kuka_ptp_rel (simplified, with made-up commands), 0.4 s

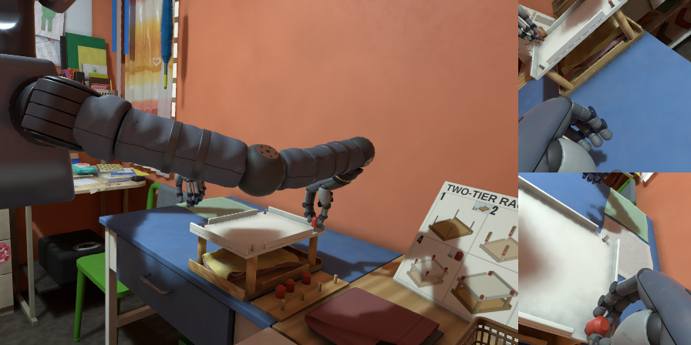R joints 71 37 -52 44 96 -87 -76, 651 -322 146, 1 0 -100, 22 98 0, 15, tips 15 32 124, 23 62 125, 6 60 126, -10 43 56, -22 42 51. L joints 71 42 -78 82 107 -65 -58, 555 144 97, 0 0 -100, -1 100 0, 36, tips 15 -22 124, 21 -72 125, 4 -72 125, -12 -73 122, -27 -74 109. Torso joints 674. Base. Camera -139 -875 432, 70 69 -18, 71 -70 7

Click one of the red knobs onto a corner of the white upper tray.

R: PTP_REL {A1 -0.46, A2 -0.30, A3 0.07, A4 -0.65, A5 -0.14, A6 0.42, A7 -0.69}
R: GRIP(0.5)
R: SET_thumb({thumb_x -1.0, thumb_y -0.2, thumb_z 0.0})
R: SET_index({index_x 0.2, index_y 0.9, index_z 0.9})
R: SET_little({little_x -0.4, little_y 0.0, little_z 1.1})
L: GRIP(35.3)
